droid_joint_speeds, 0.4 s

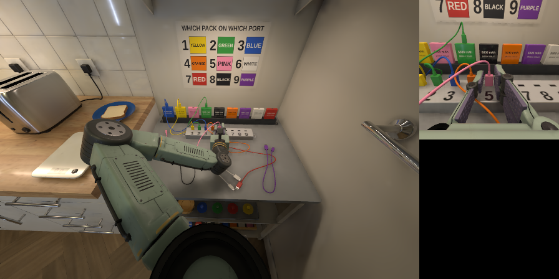R joints -51 104 121 131 12 -77 57, 803 -45 58, 99 -4 -10, -4 -100 1, 21. Torso joints 597. Base. Head 1 45. Camera 238 1 530, 71 1 -70, 1 -100 0

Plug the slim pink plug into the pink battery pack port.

[-0.02, 0.04, 0.02, 0.10, 0.00, -0.07, -0.03, 0.82, -0.002, 0.000, 0.000, 0.000, 0.00, 0.00]
